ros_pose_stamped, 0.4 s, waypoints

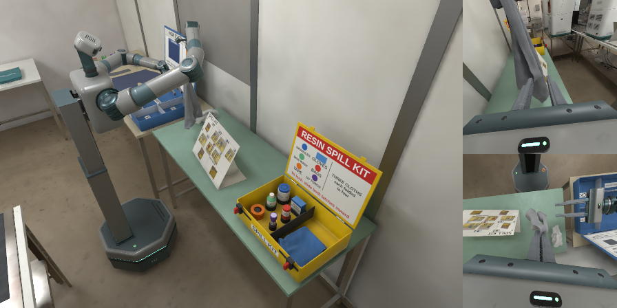R 595 -82 1364, -11 13 -99, 29 95 9, 3. L 535 31 1197, -7 -92 -37, -100 7 1, 36. Base. Camera -166 -1659 2094, 43 65 -63, 82 -57 -4
right_pose: {position: {x: 0.5949, y: -0.0822, z: 1.3645}, orientation: {x: -0.146, y: -0.986, z: -0.055, w: 0.062}}
right_gripper: {position: 0.0031}
left_pose: {position: {x: 0.5352, y: 0.0311, z: 1.1971}, orientation: {x: 0.566, y: -0.606, z: 0.379, w: 0.411}}
left_gripper: {position: 0.0364}
base: {forward: 0.0000, left: 0.0000, turn_left: 0.000}

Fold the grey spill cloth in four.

right_pose: {position: {x: 0.5946, y: -0.0825, z: 1.3642}, orientation: {x: -0.150, y: -0.985, z: -0.055, w: 0.062}}
right_gripper: {position: 0.0059}
left_pose: {position: {x: 0.5352, y: 0.0318, z: 1.1968}, orientation: {x: 0.566, y: -0.606, z: 0.379, w: 0.411}}
base: {forward: 0.0000, left: 0.0003, turn_left: 0.000}
